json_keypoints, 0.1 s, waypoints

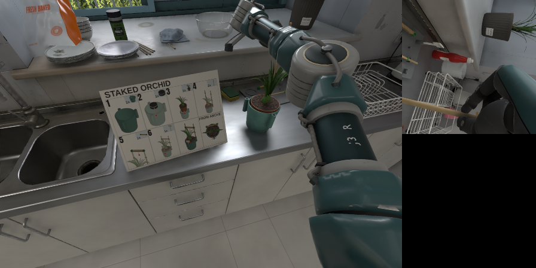R 716 -487 317, -35 -72 -59, 89 -46 4, 0, tips 15 37 125, 16 55 126, 6 44 66, -10 42 59, -21 41 53. Base. Head -15 46. Camera 133 -25 579, 67 -18 -72, -26 -97 0
{"arm": {"points": [758.5, -400.6, 388.2, 707.2, -482.8, 316.7, 724.9, -492.0, 317.4], "thumb": [15.2, 37.2, 124.5], "index": [16.3, 55.5, 126.0], "middle": [6.2, 43.8, 66.4], "ring": [-9.7, 41.8, 58.8], "little": [-21.2, 40.6, 53.5]}, "base": [0.0, 0.0, 0.000], "head": [-0.260, 0.806]}

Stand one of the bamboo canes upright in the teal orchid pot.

{"arm": {"points": [755.6, -404.0, 376.2, 704.2, -486.1, 304.7, 721.9, -495.4, 305.4], "thumb": [16.9, 44.4, 122.4], "index": [17.3, 48.2, 123.8], "middle": [6.1, 43.7, 66.8], "ring": [-9.8, 40.7, 59.5], "little": [-20.5, 40.2, 54.2]}, "base": [-0.1, 0.3, 0.000]}
